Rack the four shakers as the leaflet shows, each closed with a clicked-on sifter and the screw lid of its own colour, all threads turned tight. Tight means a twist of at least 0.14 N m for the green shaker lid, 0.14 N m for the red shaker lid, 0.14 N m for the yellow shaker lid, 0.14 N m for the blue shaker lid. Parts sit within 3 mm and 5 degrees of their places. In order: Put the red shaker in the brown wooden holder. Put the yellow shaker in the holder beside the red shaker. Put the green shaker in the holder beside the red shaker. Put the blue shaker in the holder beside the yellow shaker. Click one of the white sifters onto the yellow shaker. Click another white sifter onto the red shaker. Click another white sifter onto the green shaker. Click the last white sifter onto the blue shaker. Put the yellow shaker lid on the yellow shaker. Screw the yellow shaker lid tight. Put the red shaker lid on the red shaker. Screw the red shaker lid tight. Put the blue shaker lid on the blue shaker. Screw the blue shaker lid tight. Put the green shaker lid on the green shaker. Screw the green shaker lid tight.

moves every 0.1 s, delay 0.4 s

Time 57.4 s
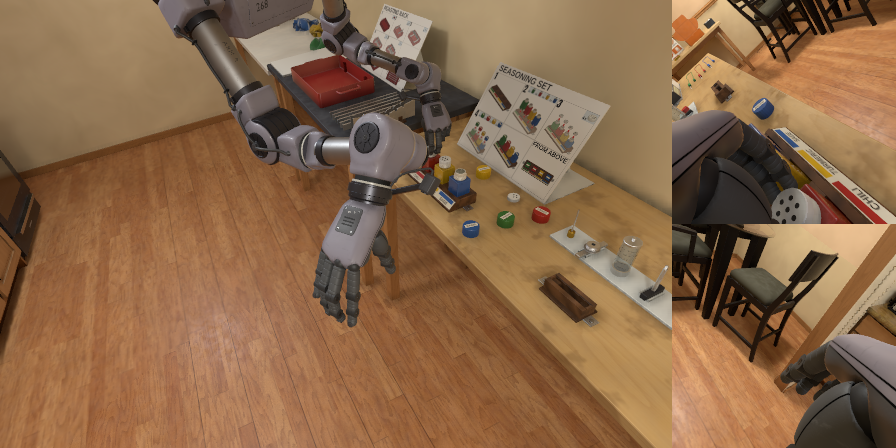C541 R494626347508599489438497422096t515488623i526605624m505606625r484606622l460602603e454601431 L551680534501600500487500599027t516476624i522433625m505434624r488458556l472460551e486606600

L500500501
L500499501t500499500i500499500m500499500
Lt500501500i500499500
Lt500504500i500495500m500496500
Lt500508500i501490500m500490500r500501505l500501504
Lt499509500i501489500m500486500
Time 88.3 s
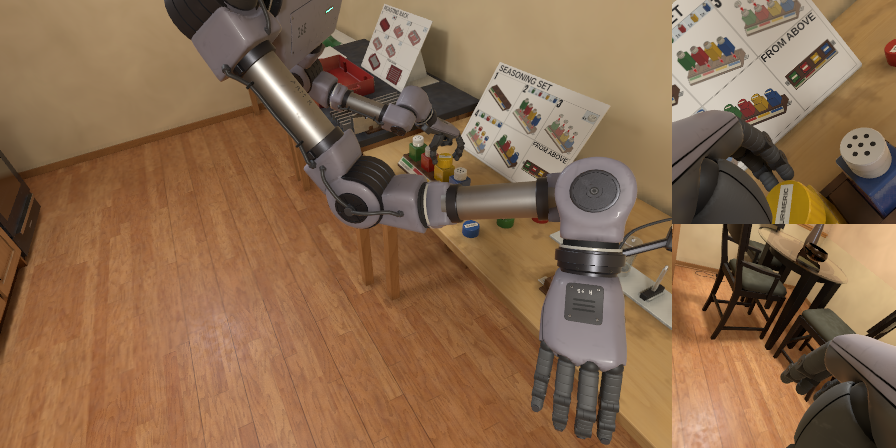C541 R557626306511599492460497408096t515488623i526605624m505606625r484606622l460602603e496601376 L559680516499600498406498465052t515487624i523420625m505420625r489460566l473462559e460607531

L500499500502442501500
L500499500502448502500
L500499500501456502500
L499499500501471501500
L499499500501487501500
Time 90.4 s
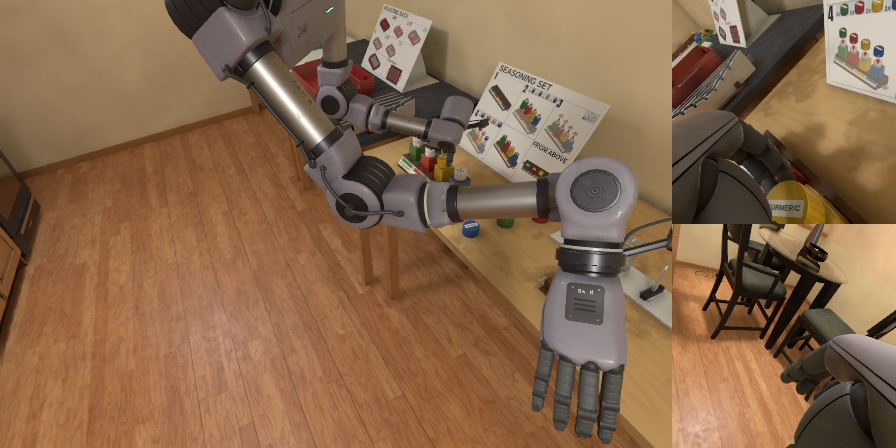C541 R557626306511599492460497408096t515488623i526605624m505606625r484606622l460602603e496601376 L559679517499600499504499400038t515481624i523427625m505428625r489460565l473462558e481617507

L501500500499556499500l500500498
L501500500499556499500r500499497l500499498
L500500500499555499500
L500500500499555499500
L501501500498555499500r500499499l500499498
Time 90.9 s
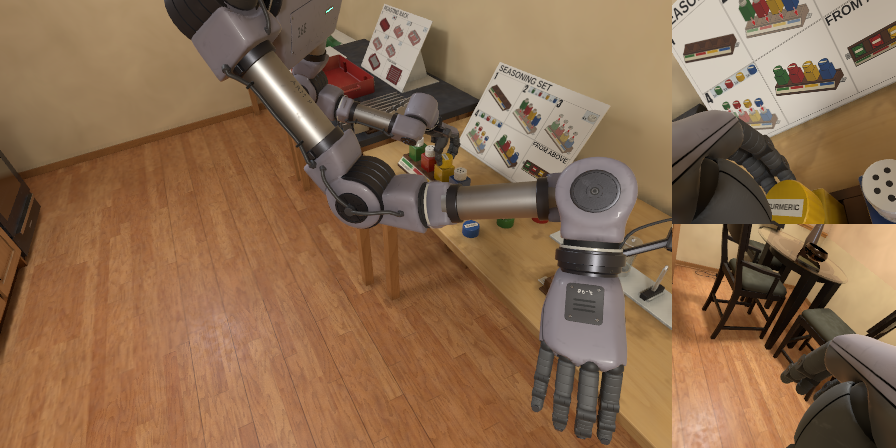C541 R557626306511599492460497408096t515488623i526605624m505606625r484606622l460602603e496601376 L559680516498600500419499441037t515480624i523428625m505428625r489460560l473462555e462611521

L501501500498554499500
L500500500499554500500
L500501499499554500500r500499499l500499499
L501501500499556501500
L501500499499556501500
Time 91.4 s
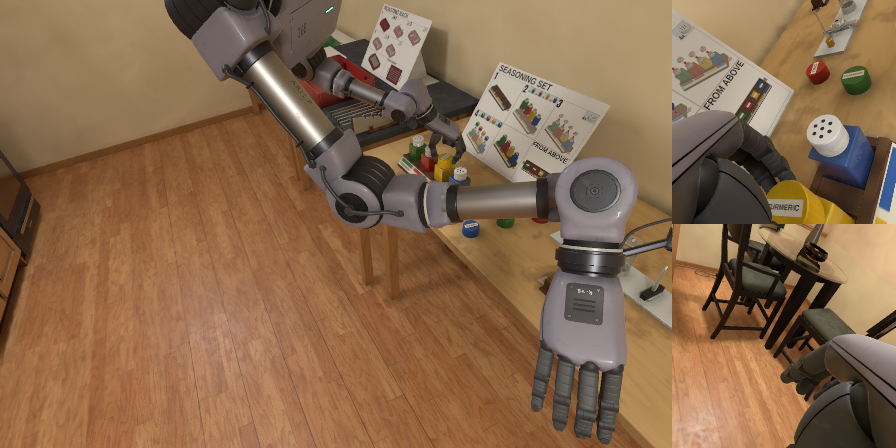C541 R557626306510599492460497408096t515488623i526605624m505606625r484606622l460602603e496601376 L559680516499600500407499536037t515480624i523428625m505428625r488459557l473461552e465602547

L500500499498557501500
L500500499498556501500
L500500499499556501500
L501500499500557501500
L500501499500557501500
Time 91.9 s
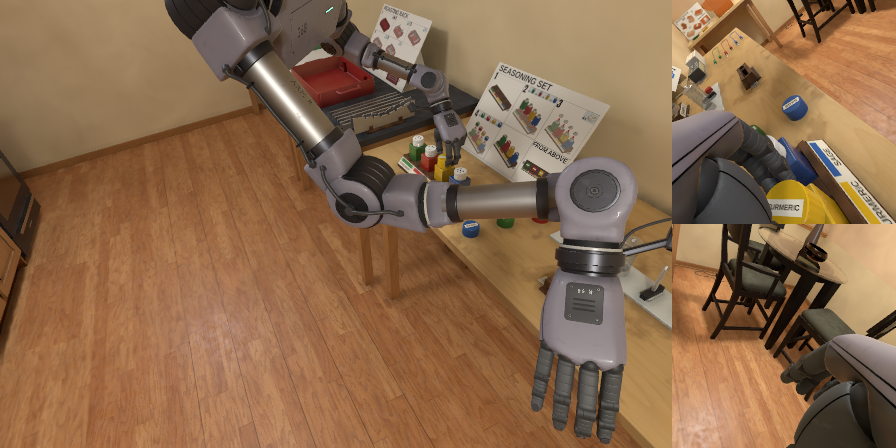C541 R557626306511599492460497408096t515488623i526605624m505606625r484606622l460602603e496601376 L559680516501600501479499598037t515480624i523428625m505429625r488457556l472460551e488595564

L500500499500549501500
L500500499500540501500
L500500499501525501500
hold
L500500499501502501500
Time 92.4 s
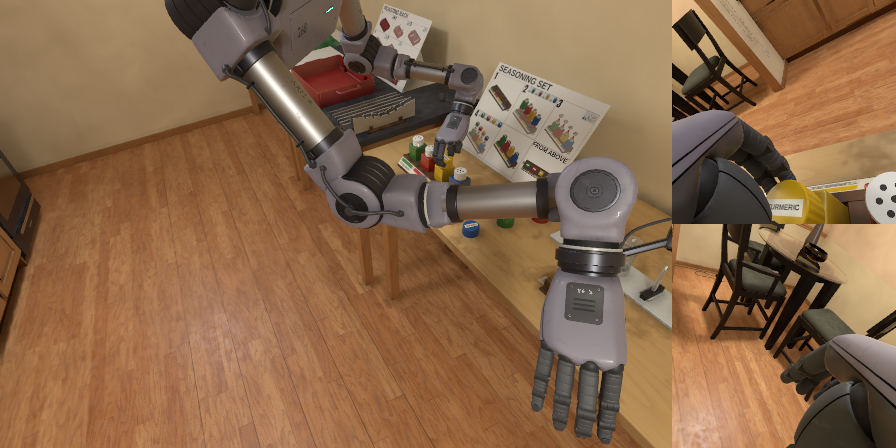C541 R557626306511599492460497408096t515488623i526605624m505606625r484606622l460602603e496601376 L558680516501600499571500570037t515480624i523428625m505428625r488457556l472460551e504607547

hold
hold
hold
L500500500500499500500t502475494i499512497m500512496
L500501500500498500500t501489498i500505499m500505499
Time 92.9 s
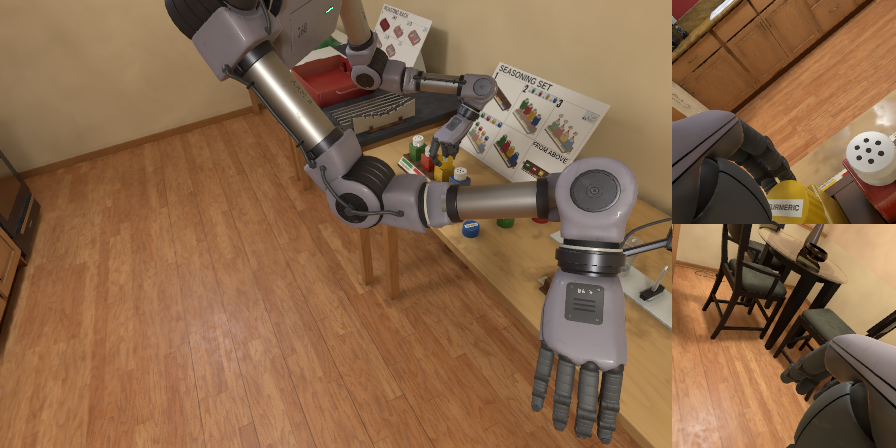C541 R557626306511599492460497408096t515488623i526605624m505606625r484606622l460602603e496601376 L558680516500600499593500538037t515480624i523428625m505428625r488457556l472460551e507611535

L500501500500496500500t500501500i500499500m500499500
L500500500500493500500
L500500500500486500500t500501500
L500501500500478500500i500499500m500499500
L500501500500463500500t500502500i500498500m500498500
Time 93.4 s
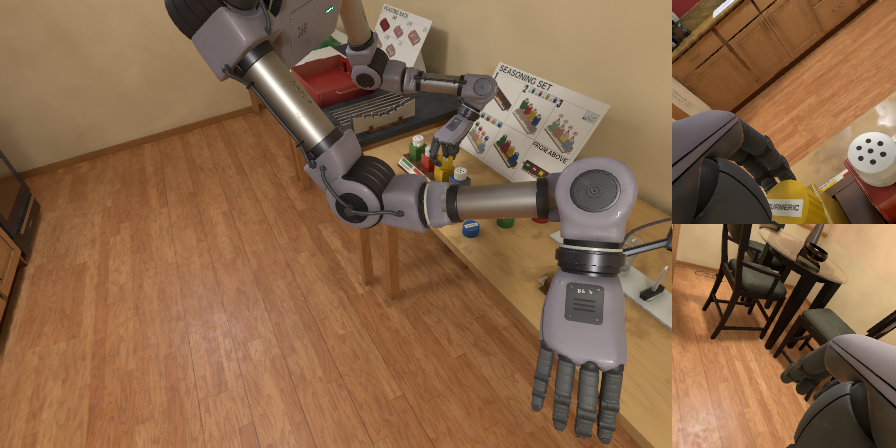C541 R557626306511599492460497408096t515488623i526605624m505606625r484606622l460602603e496601376 L559680516500600500592500540038t515480624i523427625m505428626r488457556l472460551e507611536

L501500500499450500500t500505500i501494500m500494500r500501502l500501502
L500499501499442501500t500506500i501494500r500501505l501502505
L500499500499442500500t500503500i500496500r500501505l501503505
L500500499499442500500r500501505l500502505
L500500500499443499500t500499500r500501505l500500504
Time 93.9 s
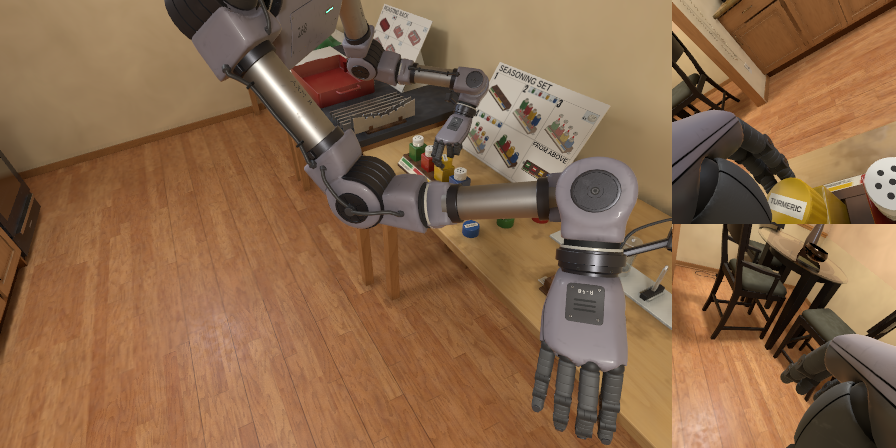C541 R557626306511599492460497408096t515488623i526605624m505606625r484606622l460602603e496601376 L559680516500600500566500575044t515484624i523425626m505425626r488457556l472460551e505608545

L500500501499443499500r500501504
L499500500500445499500t500499500r500501503l500500502
L500500499500445499500
L500500499500446499500
L500500500501446499500
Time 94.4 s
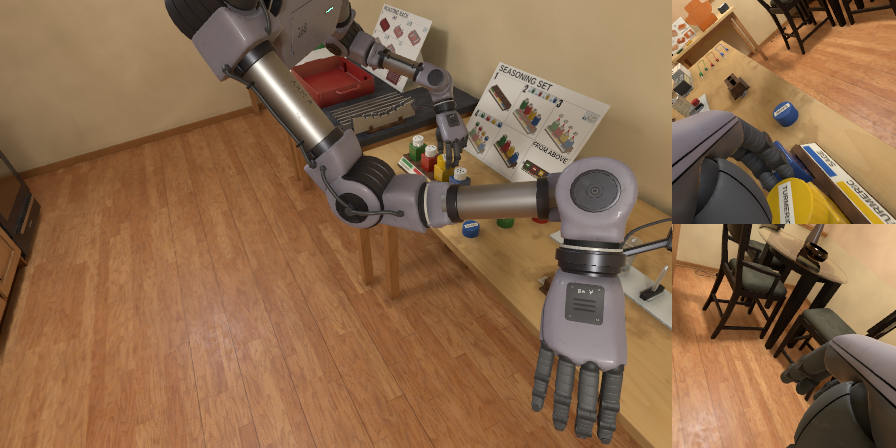C541 R557626306511599492460497408096t515488623i526605624m505606625r484606622l460602603e496601376 L559680516499600500469499595052t515487624i523420626m505420626r489459564l473462558e489595564

L500500500502446499500
L500500499502443499500
L500500499501442499500
L500500500501442500500
L500500501502441500500
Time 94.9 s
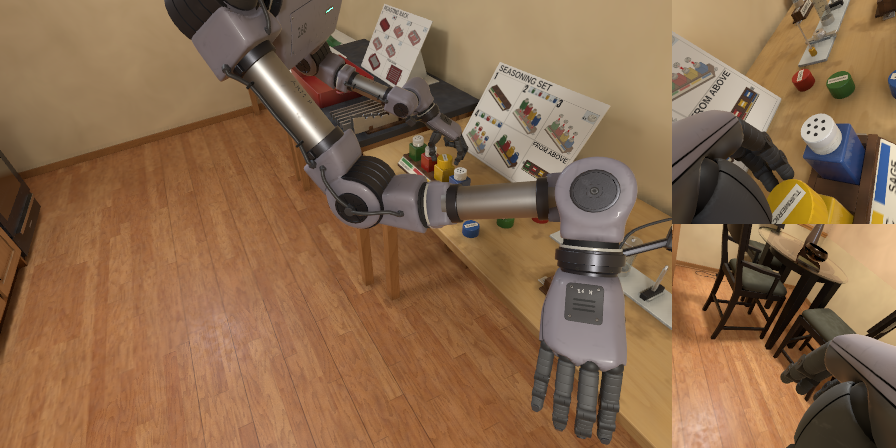C541 R557626306511599492460497408096t515488623i526605624m505606625r484606622l460602603e496601376 L559680517498600499404499528052t515487624i523420626m505420626r489460566l473463559e466601549

L500500500502442501500
L500499500502441501500
L500499500502441501500
L499499500502442501500
L499499499501448502500
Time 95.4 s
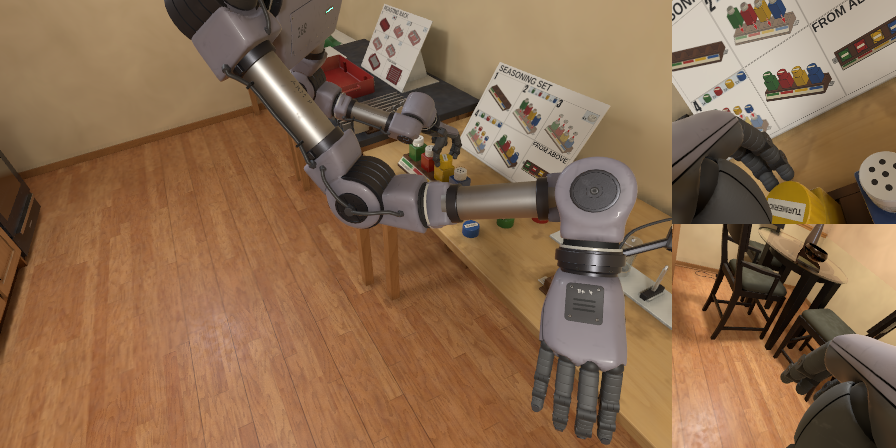C541 R557626306511599492460497408096t515488623i526605624m505606625r484606622l460602603e496601376 L559680517500600498427498432052t515487624i523420626m505420626r489460566l473463559e462611522

L500499500501457502500
L500499500501473502500
L499499500501487502500
hold
hold
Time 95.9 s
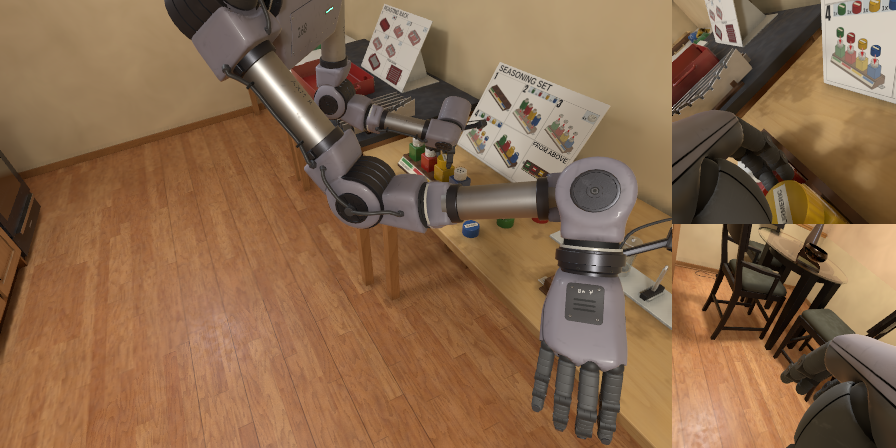C541 R557626306511599492460497408096t515488623i526605624m505606625r484606622l460602603e496601376 L559680516501600498517498401052t515487624i523420626m505420626r489460566l473463559e482617507

Li500501500m500501500
L501500500500501500500t500496500i500504500m500504500
L500500500500502500500t500495500i500505500m500505500
L500500500500504500500t500495500i500505500m500505500
L500500500500505500500t500496500i499506500m500506500
L500500500500507500500t500501500i499506500m500505500
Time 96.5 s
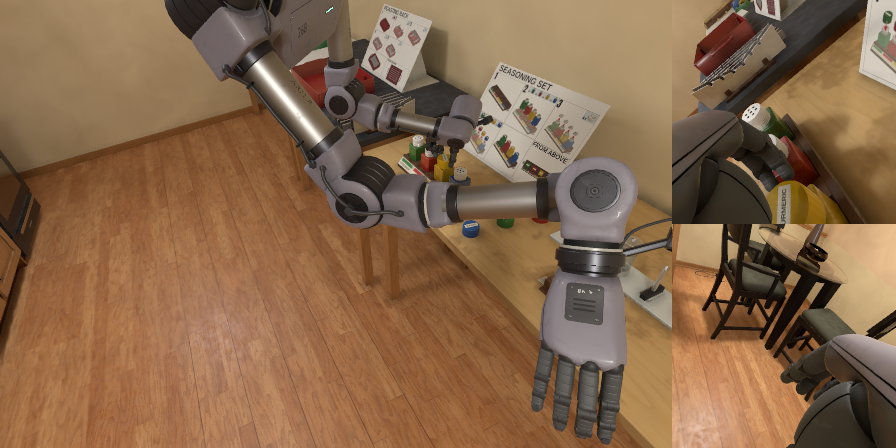C541 R557626306511599492460497408096t515488623i526605624m505606625r484606622l460602603e496601376 L559680517499600499534500406051t515486624i523420626m505421626r489460566l473463559e488618507

L500501500500512500500i500503500m500501500
L500501500500522499500t500489498i500504499m500504498r500500499l500500499
L500501500500532499500t501476496i499508498m500508497r500500497l500500498
L499500500500543499500t502469492i499513496m500513495l500500497
L500500500500551500500t502472492r500500497
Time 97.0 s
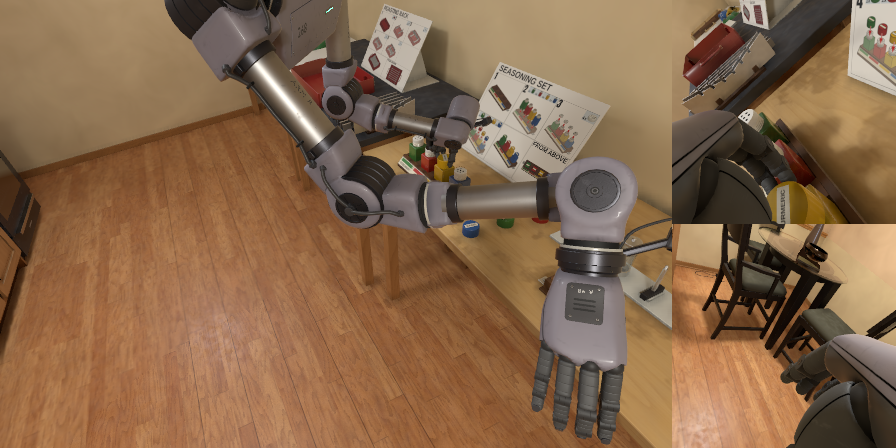C541 R557626306511599492460497408096t515488623i526605624m505606625r484606622l460602603e496601376 L559680517499600499525500403041t515484624i523428626m505428626r489460566l473463559e487618507

L500500500500555499500t502471492i499516496m500515495r500500497l500500498
L501500500499556499500l500500498
L500500501499557499500r500500497l500500498
L500500501499557499500
L500500500499558499500i499514497r500499497l500499498
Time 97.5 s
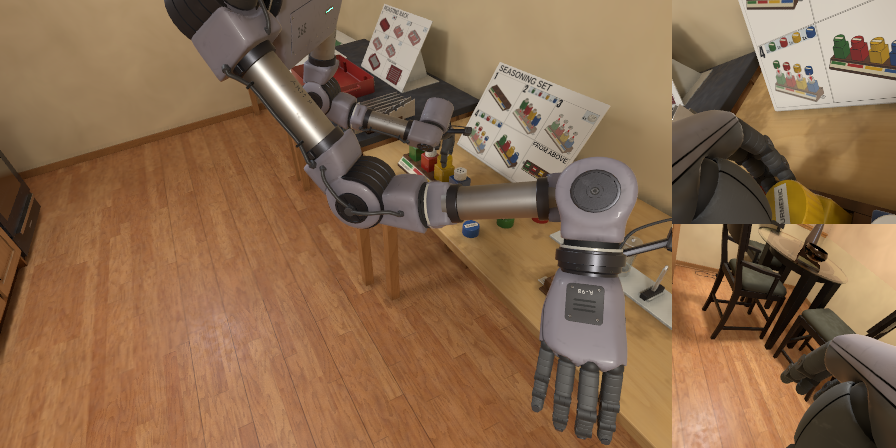C541 R557626306511599492460497408096t515488623i526605624m505606625r484606622l460602603e496601376 L559680516499600500456499410037t516480624i523428625m505428625r489460562l473463556e472615510

L500500500499556499500
L501500500499554499500
L501500501499555499500r500499499l500499498
L501500500499555499500
L500500500499555500500
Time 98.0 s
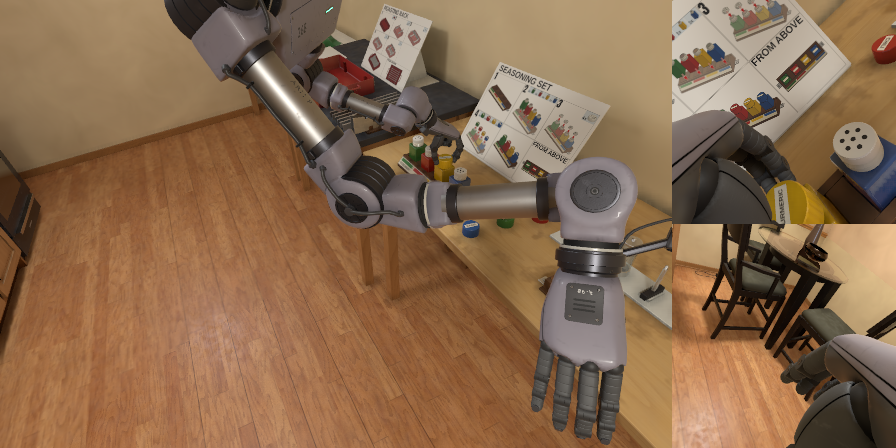C541 R557626306511599492460497408096t515488623i526605624m505606625r484606622l460602603e496601376 L559680516499600500400499490037t515480624i523429625m505429625r488459558l473462553e460607532

L500500500498555500500i499515496r500499499l500499499
L501500500498556501500
L501500500499556501500
L501500499499556500500
L500500499498544500500
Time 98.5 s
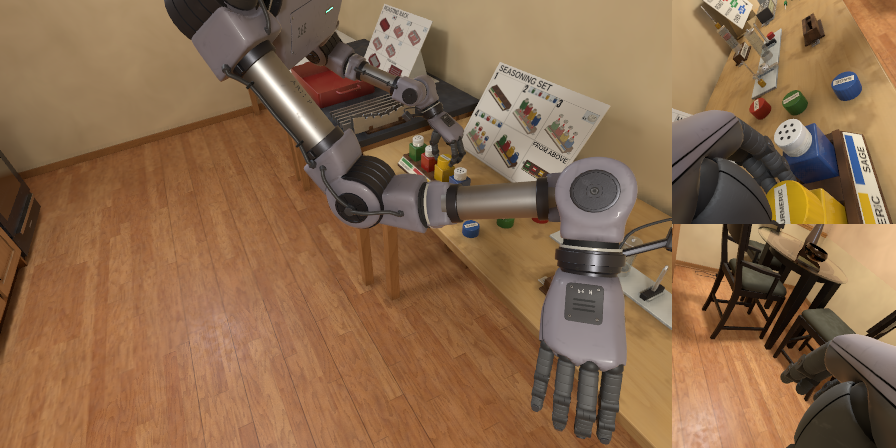C541 R557626306510599492460497408096t515488623i526605624m505606625r484606622l460602603e496601376 L559680516500600501436499577037t515480624i523429625m505429625r488458557l472461551e474598557

L500500499498527501500
L500500499499517501500
L501500499500515501500
L501500499500514501500
L501500499500514501500
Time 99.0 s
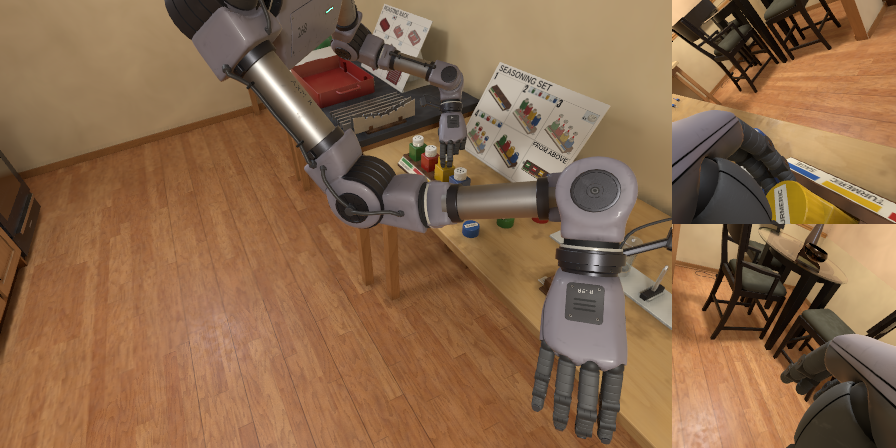C541 R557626306511599492460497408096t515488623i526605624m505606625r484606622l460602603e496601376 L559680516501600500519500598037t515481624i523429625m505429625r488457556l472460551e495598560

L500500499500514501500
L500500499500515500500
L500500499500515500500
L500500499500514501500
L500500499500514501500t499470491m500513496
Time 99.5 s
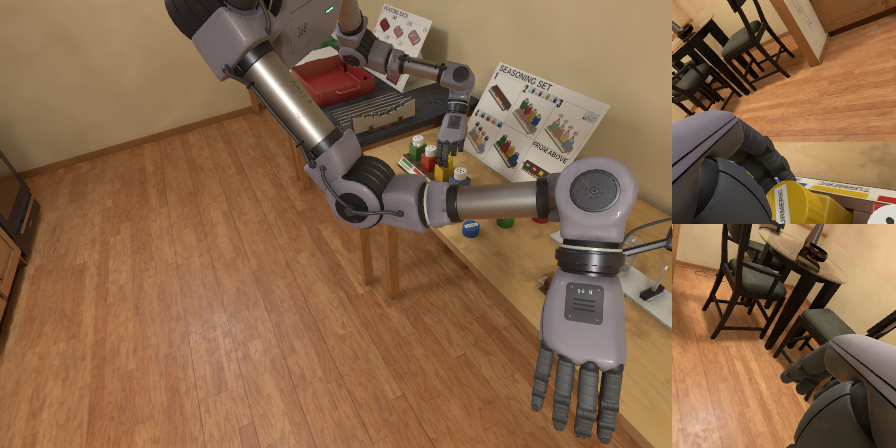C541 R557626306511599492460497408096t515488623i526605624m505606625r484606622l460602603e496601376 L559680516500600500543500590037t515480624i523429625m505429625r488457556l472460551e500602555

L500500499499515500500
L500500500500499500500t495471491
Lt492471491
hold
hold
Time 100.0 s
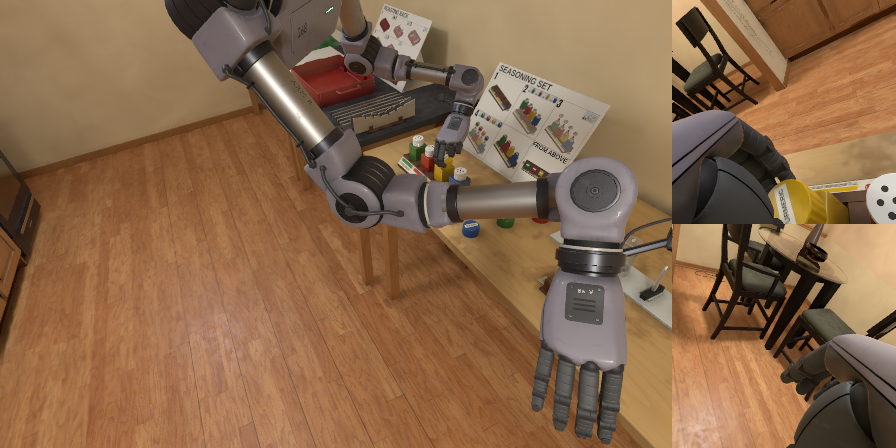C541 R557626306511599492460497408096t515488623i526605624m505606625r484606622l460602603e496601376 L559680516500600500565500576036t520480624i523428625m505430625r488457556l472460551e503606549

hold
Lt495475493i499513497m500511496
L500499499t497490498i500505499m500505499
Lt500501500i500499500m500500501
L500499500m500499500
L500499500i500499500
Lt499500500i500499500m500499499
Lt499501500i500498500m500498500
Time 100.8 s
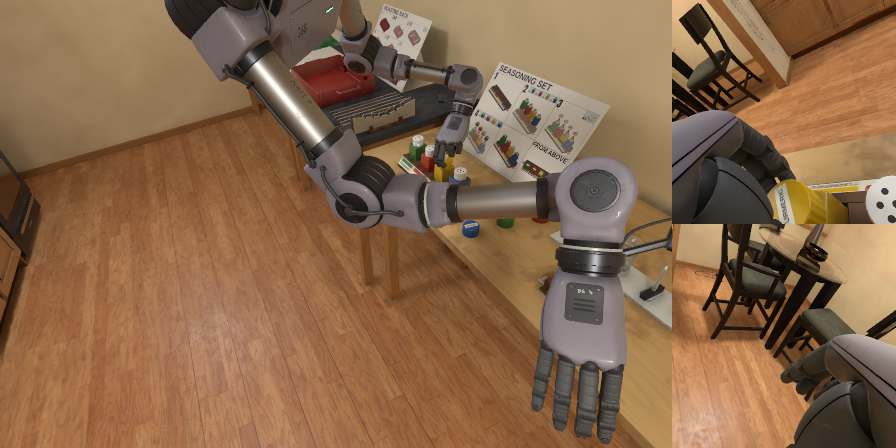C541 R557626306511599492460497408096t515488623i526605624m505606625r484606622l460602603e496601376 L559680516500600500561500579037t519481624i523428625m505429625r488457556l472460551e503605549

Lt499505500i500495500m500493500r500501502l500501502
L504491497t497508500i501492500m500490500r500501505l500501504
L509479493t497509500i501490500m500489500r500503506l501502506
L519476484500492497500t498507500i501491500m500491500r500502506l500502505
L530481474499481492500t499504500m500495500r500501505l500501504
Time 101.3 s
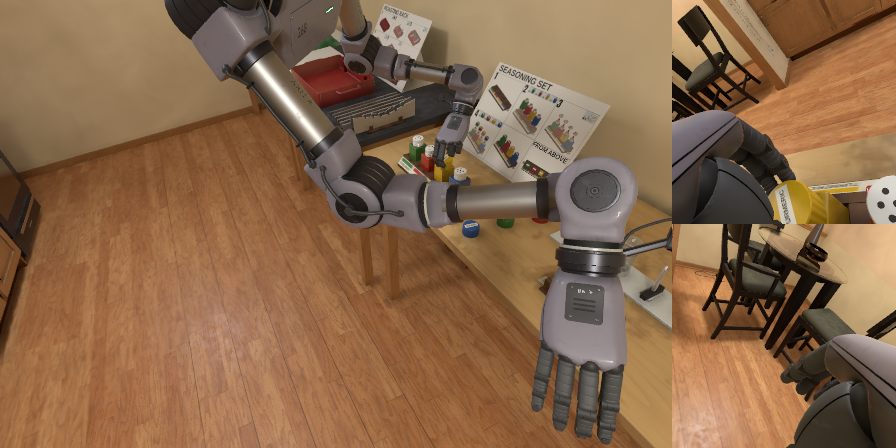C541 R557626306511599492460497408096t515488623i526605624m505606625r484606622l460602603e496601376 L559680516500600500562500578043t519484624i523425626m505426626r488458556l472460551e503605549

L535490468497473487500l500500503
L538496465494469483500t499500500
L538500465491468484500r500500501
L539501465489467486500
L540500466488468491500
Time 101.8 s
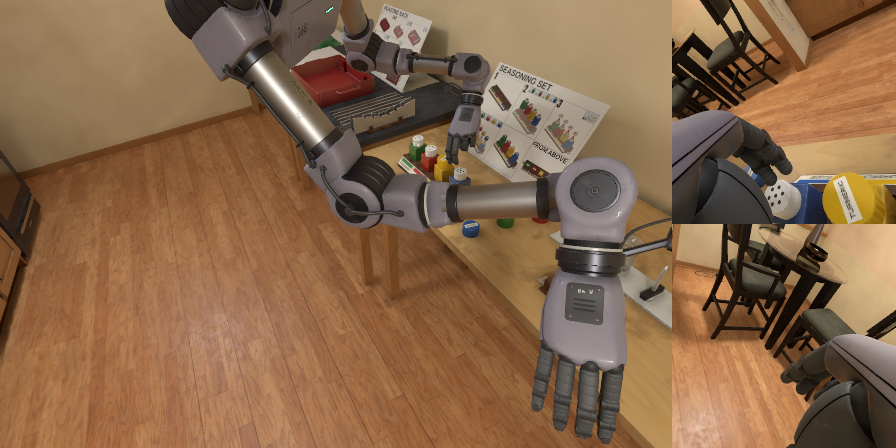C541 R557626306511599492460497408096t515488623i526605624m505606625r484606622l460602603e496601376 L569671508508600500547497588066t516494625i524413626m505413626r489460564l473463558e505604550

L540500466487468496500
L541501465486467498500
L542502464486467499500
L541507466489468505500
L542513466493468512500
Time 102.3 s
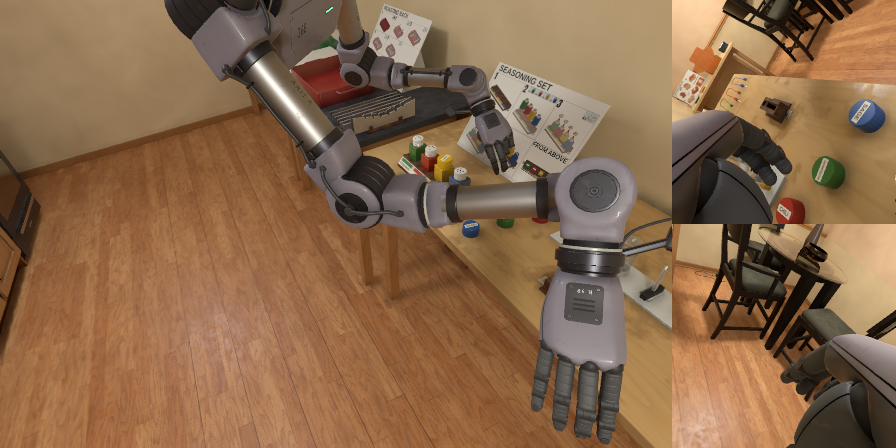C541 R557626306511599492460497408096t515488623i526605624m505606625r484606622l460602603e496601376 L590671490530595495492508599066t515494625i524413626m505413626r489460566l473462559e500610540

L536525470497471517500
L528537476500474518500
L516541486503483516500
L507541493504492514500
L502527498504499508500
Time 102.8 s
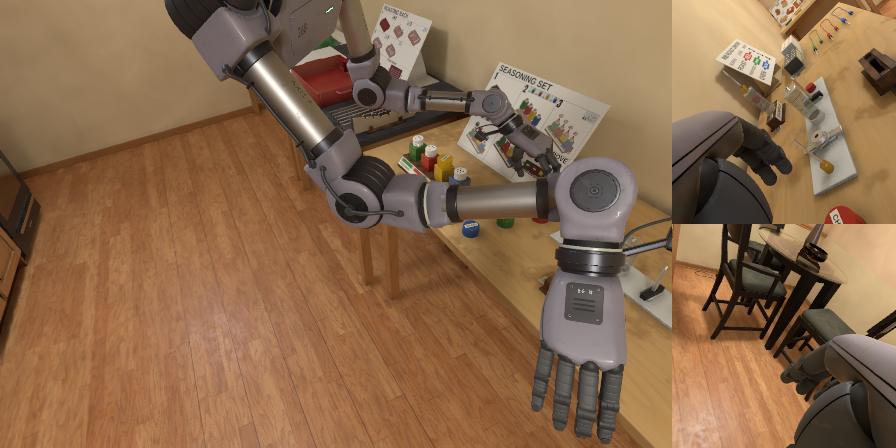C541 R557626306511599492460497408096t515488623i526605624m505606625r484606622l460602603e496601376 L611675472522597493437520575066t515494625i524413626m505413626r489460566l473462559e507616514

L500512500502500503500
hold
hold
L500505502501500500500m500501500
L500509502t500496500i500504500m500504500
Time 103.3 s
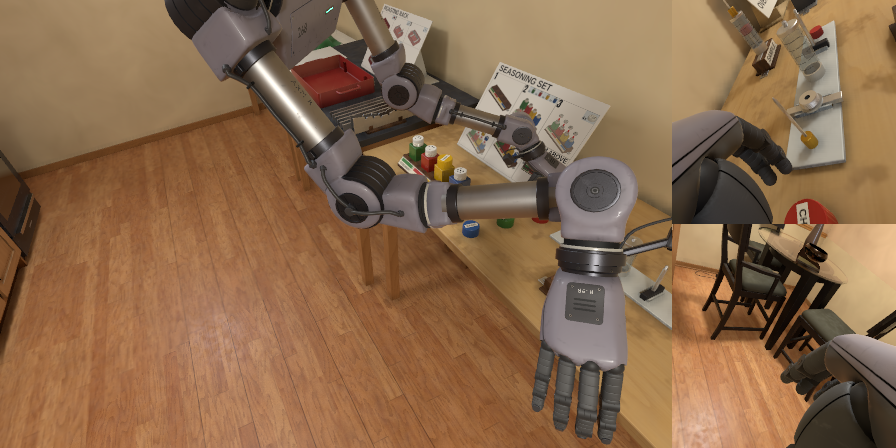C541 R557626306511599492460497408096t515488623i526605624m505606625r484606622l460602603e496601376 L616692467500600499421500562066t515494625i524413626m505413626r489460566l473462559e526611497

L500511503m500505500
L501511502500499500500t500496500i500504500m500505500
L501510502t500496500i500505500m500505500
L500510500t500496500i500505500m500505500
L500508500t500496500i500505500m500505500
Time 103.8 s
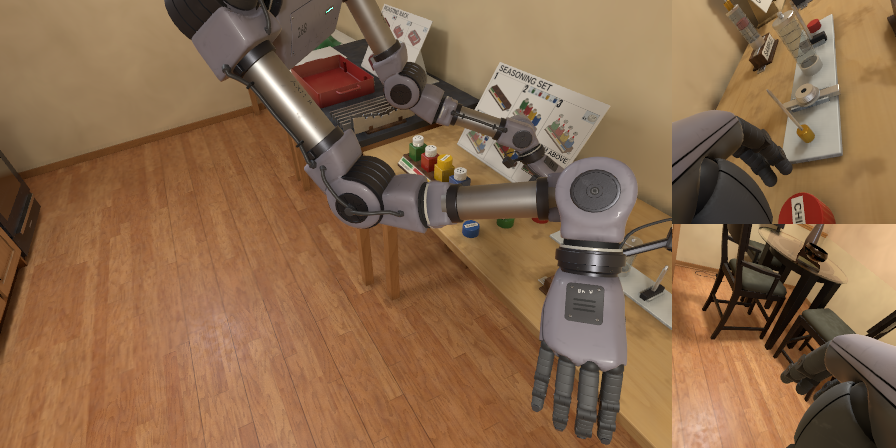C541 R557626306511599492460497408096t515488623i526605624m505606625r484606622l460602603e496601376 L616695468500600500421500561062t515492625i524415626m505415626r489460566l473462559e527610496

L501506500t500496500i500505500m500506500
L500505500t500496500i500505500m500506500
Lt500496500i500505500m500506500
Lt500496500i499505500m500506500
Lt500501500i499506500m500501500
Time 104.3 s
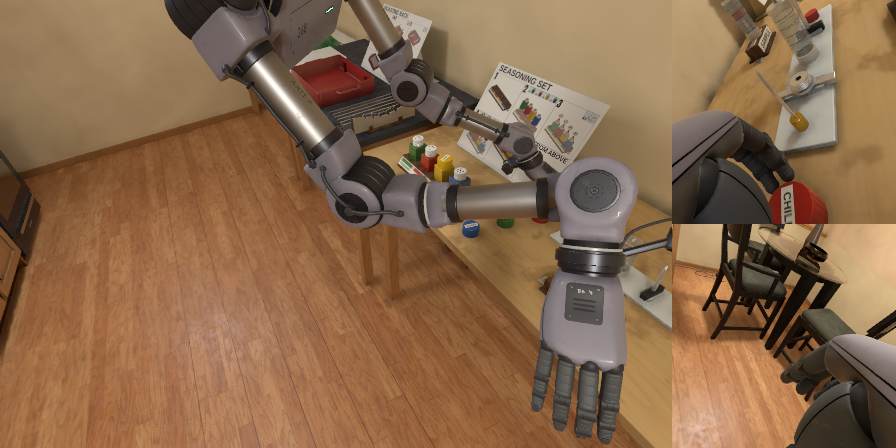C541 R557626306511599492460497408096t515488623i526605624m505606625r484606622l460602603e496601376 L617700468500600500420500561049t515486625i523422626m505423626r489460566l473462559e531609495

L500501500t500499500i500501500m500502500
Lt501487498i500504499m500506498r500500499l500500499
L500500500t502475495i499509498m500511496r500500497l500500497
Lt502469492i499513497m500514495
L500497500i499514496r500500497
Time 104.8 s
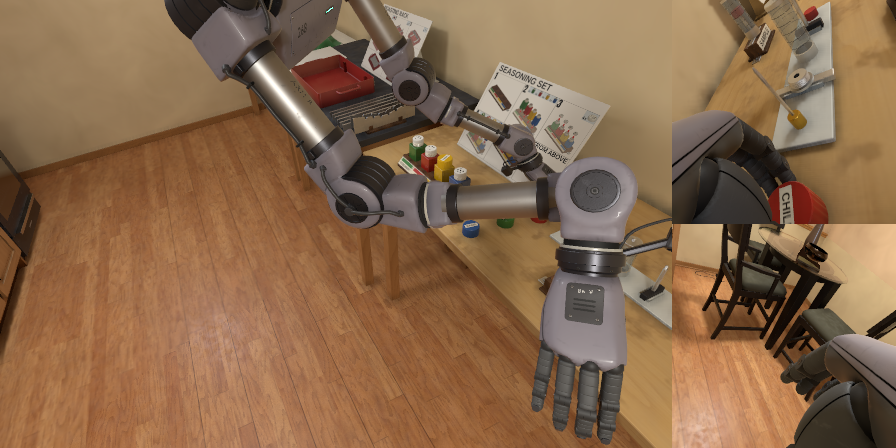C541 R557626306511599492460497408096t515488623i526605624m505606625r484606622l460602603e496601376 L616701468500600500420500560041t515485625i523428626m505429626r489460566l473462559e532608494

L501485500t502470492i499516496m500516494r500500497l500500498
L500470500500500499500l500500498
L497457503499500495500r500500497l500500498
L492450506498500491500t504470491i499515496r500499497l500499498
L483452515496500486500
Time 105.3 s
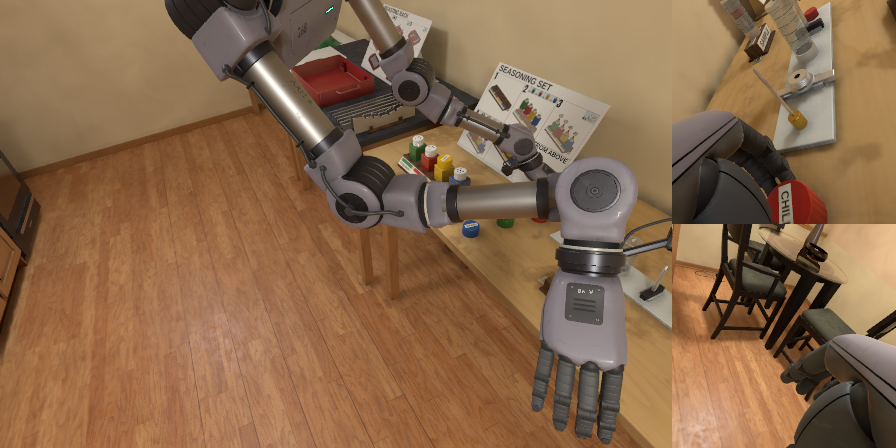C541 R557626306511599492460497408096t515488623i526605624m505606625r484606622l460602603e496601376 L616700468500600500420500561037t514481624i523429625m505430626r489460562l473462556e532608494

L474459524496500484500r500499498l500499498
L466470532497497489500
L464481535497490495500
L465490535495476500500r500499499l500499499
L465496535493462502500
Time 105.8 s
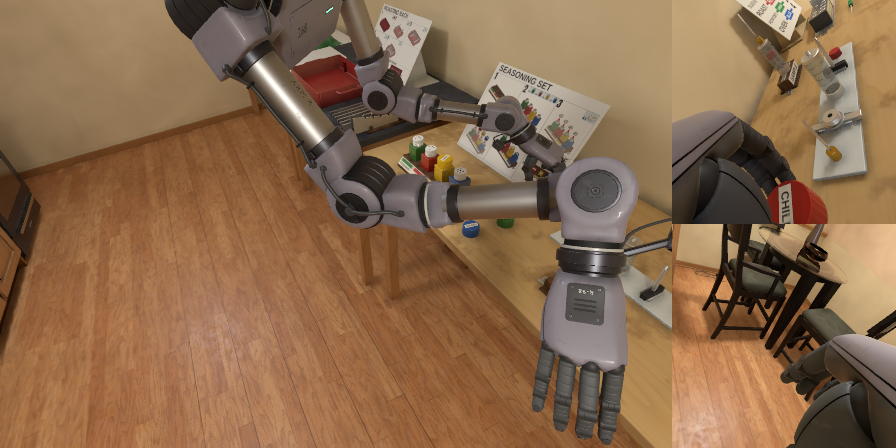C541 R557626306511599492460497408096t515488623i526605624m505606625r484606622l460602603e496601376 L613677472515599497421514560037t514481624i523429625m505430625r488459558l473461553e513616503

L468499532492455503500
L469500530492452503500
L470500529492451502500
L470500529492451501500
L470501530492450501500
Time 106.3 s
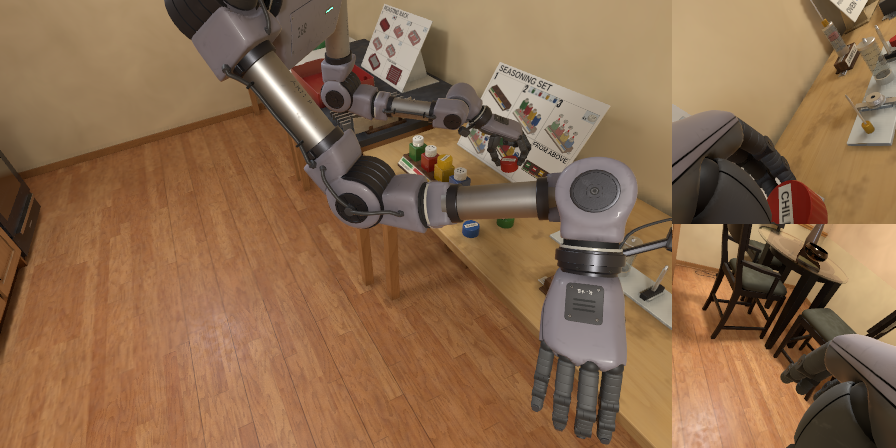C541 R557626306511599492460497408096t515488623i526605624m505606625r484606622l460602603e496601376 L595669490522598497405522523037t515481624i523429625m505430625r488458556l472460552e486617517

L472501529493451501500
L471501529494450501500
L471500529494450500500
L470500530494450500500
L469501531494450500500
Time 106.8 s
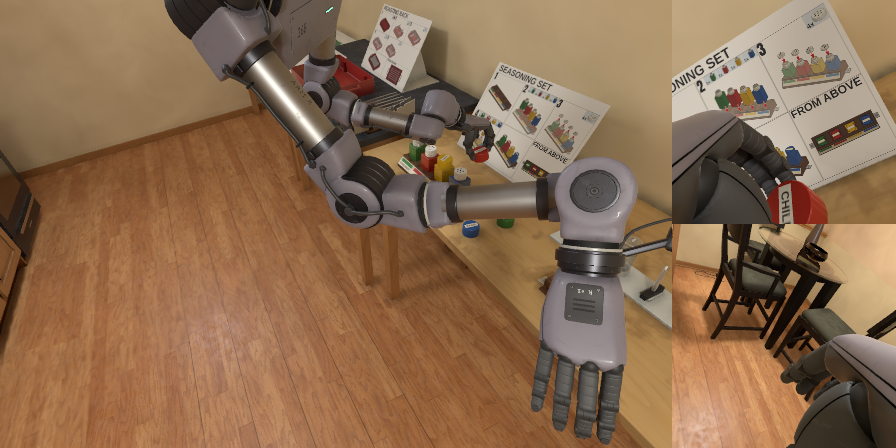C541 R557626306511599492460497408096t515488623i526605624m505606625r484606622l460602603e496601376 L579669506520598499422515439037t515481624i523429625m505430625r488458556l472460551e472615512

L468502533494449504500
L468503534493450509500
L471504533494463513500
L475507529495479513500
L483509518497490510500
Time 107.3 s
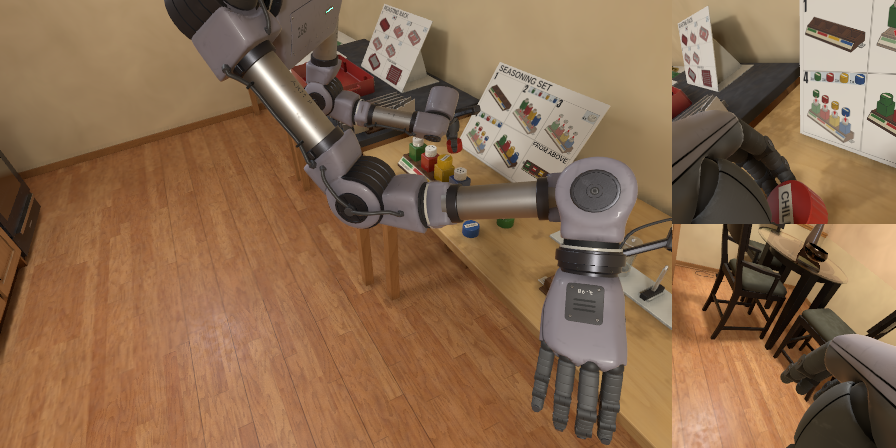C541 R557626306511599492460497408096t515488623i526605624m505606625r484606622l460602603e496601376 L563669522519598504499504400037t515481624i523429625m505430625r488458556l472460552e474616510

L493506508
hold
L500501500
hold
hold
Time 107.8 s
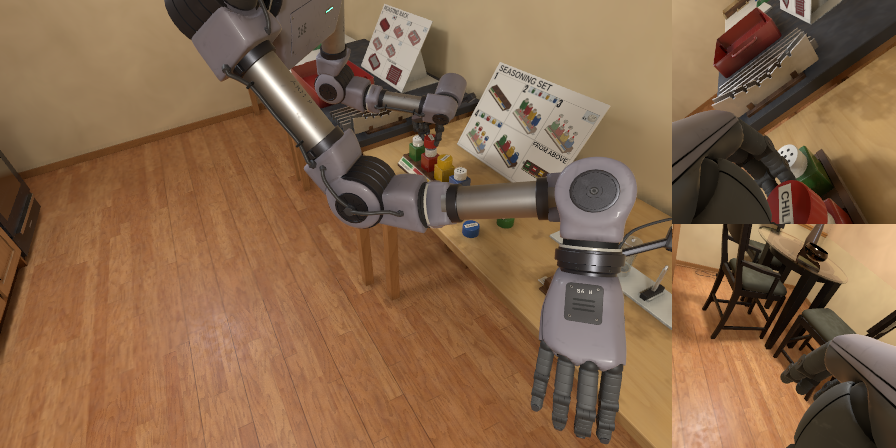C541 R557626306511599492460497408096t515488623i526605624m505606625r484606622l460602603e496601376 L551672535500600501544500410037t515481624i523429625m505430625r488458556l472460551e482615526

L500501498
L500502497
L500504498
L500505500t505470492r500499499l500499499
L500506501
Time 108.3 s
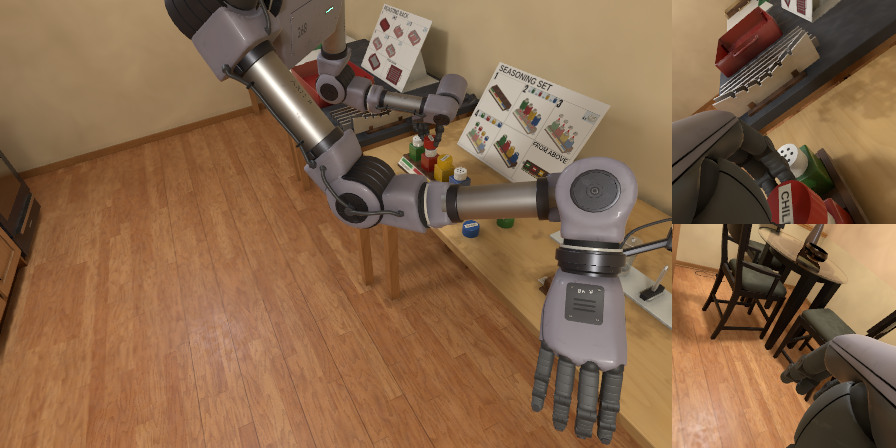C541 R557626306511599492460497408096t515488623i526605624m505606625r484606622l460602603e496601376 L551673535500600501544501410037t515481624i523429625m505430625r488458556l472460551e483615527

L500506500
hold
hold
Lt502470492m500514495
hold
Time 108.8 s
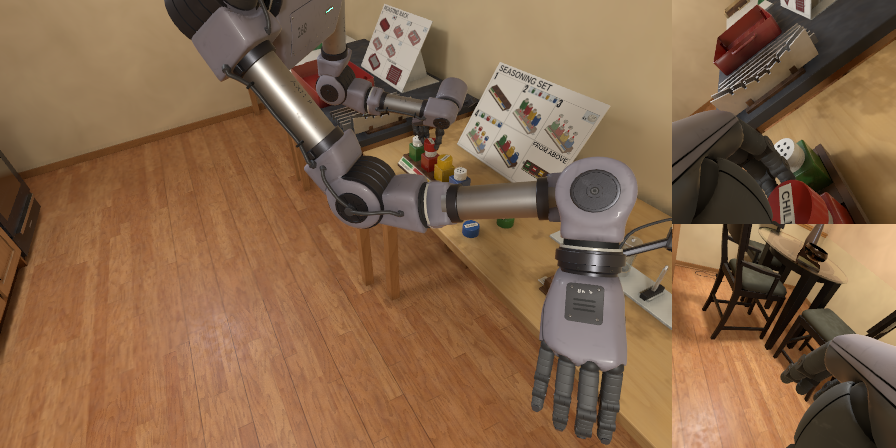C541 R557626306511599492460497408096t515488623i526605624m505606625r484606622l460602603e496601376 L551675534500600501544501410037t516482624i523429625m505431625r488457555l472459551e483615525

L500501500
L500505500
L500509500
L501509500
L500506500500501500500t501470492
L500503500499506499500
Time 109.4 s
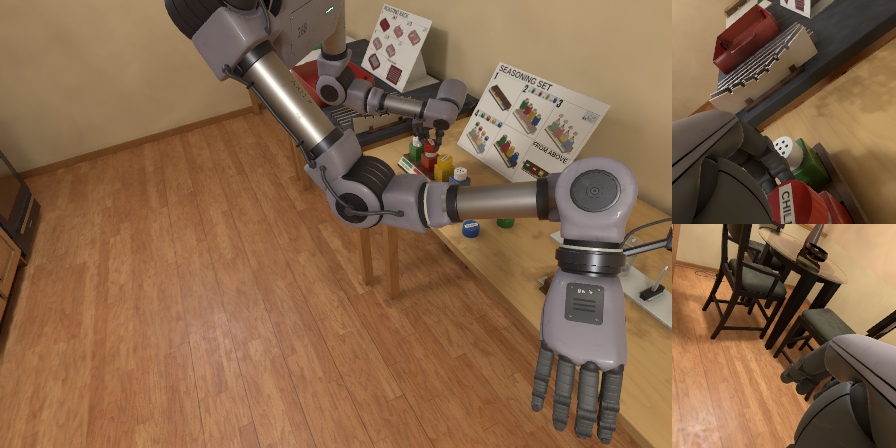C541 R557626306511599492460497408096t515488623i526605624m505606625r484606622l460602603e496601376 L550676534500600501544501410037t516482624i523429625m505431625r488457555l472459551e483615525

L500502500499513499500
L500502500499524500500
L500502499499534500500
L500502500500547499500
L501502500500556499500
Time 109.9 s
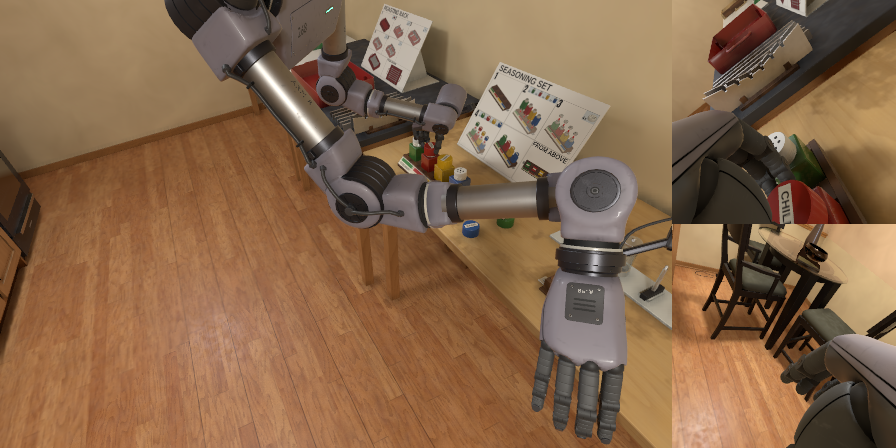C541 R557626306511599492460497408096t515488623i526605624m505606625r484606622l460602603e496601376 L551679535500600500541500409037t515482624i523429625m505431625r488457555l472459551e482615524

L501502500500560499500
L501502499500562499500
L501502499500562499500
L501502499499561499500
L500502499499562499500
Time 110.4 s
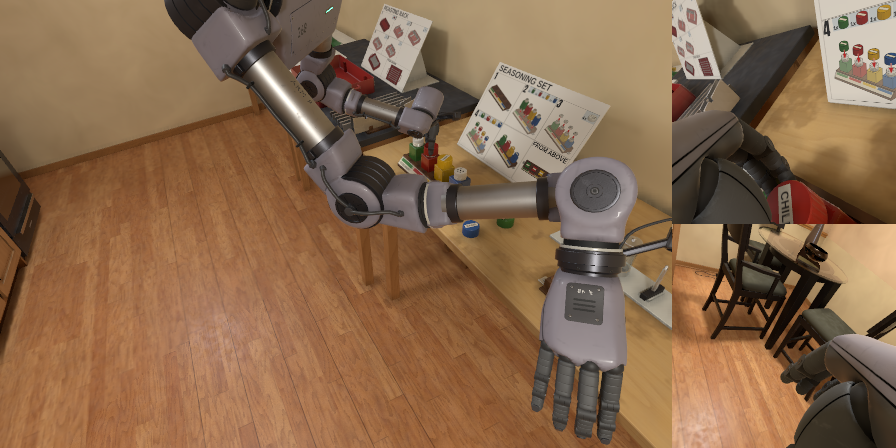C541 R557626306511599492460497408096t515488623i526605624m505606625r484606622l460602603e496601376 L551679535500600500475500403037t514482624i523429625m505431625r488457555l472459551e467611528

L500502498499560499500
L500502499499552499500
L500502499499543499500t505469492i499514497
L500502499500539500500
L500502499500537500500
